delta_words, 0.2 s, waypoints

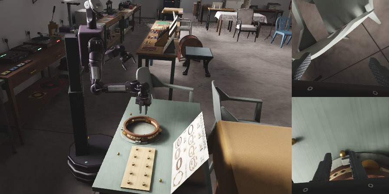R 11 911 1546, 0 100 0, 95 0 -32, 32. L -128 778 2234, 42 88 23, -68 47 -56, 110. Base. Camera 973, 2 45 89, 100 -3 0

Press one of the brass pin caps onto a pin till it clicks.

R down 1 near 4 ccw 4 L right 0 B500500500
